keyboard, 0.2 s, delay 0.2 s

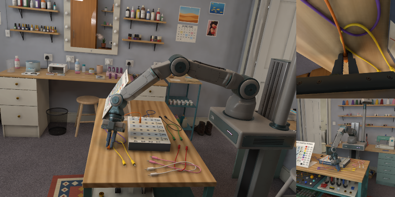R -137 577 1043, -10 90 -43, 97 0 -22, 11. Base. Camera 1393, 3 29 96, 100 -9 0

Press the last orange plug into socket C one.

> d20 r41 w17 i6 e1 l1 x11
